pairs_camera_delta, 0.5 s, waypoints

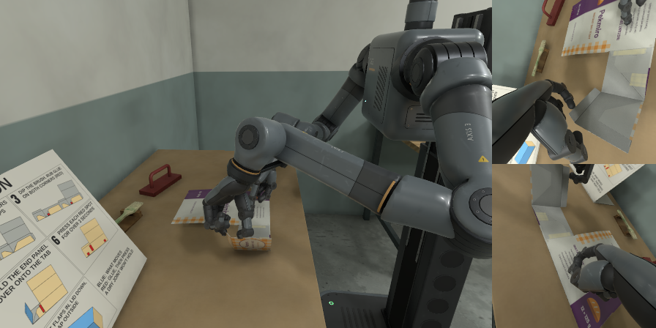R 61 105 873, 17 88 45, -84 37 -41, 0, tips 35 77 95, 30 110 120, 6 40 65, -13 37 59. L -33 153 603, 6 100 -4, 77 -7 -63, 25, tips 17 -18 108, 26 -74 109, 6 -44 75, -13 -40 67. Base. Camera 440, -1 -93 -37

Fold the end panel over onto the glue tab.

R: position x=+0 y=+4 z=+3 rotation rx=+0.9 ry=+0.5 rz=-1.0 thumb thumb_x=+0 thumb_y=+0 thumb_z=+0 index index_x=+0 index_y=+0 index_z=+0 middle middle_x=+0 middle_y=+0 middle_z=+0 ring ring_x=+0 ring_y=+0 ring_z=+0 | L: position x=+2 y=-27 z=+34 rotation rx=-11.6 ry=-0.3 rz=+0.6 grip=+1 thumb thumb_x=+0 thumb_y=+0 thumb_z=+0 index index_x=+0 index_y=-1 index_z=+1 middle middle_x=+0 middle_y=+0 middle_z=+1 ring ring_x=+0 ring_y=+0 ring_z=+1 | base forward=+0 left=+0 turn_left=+0.0
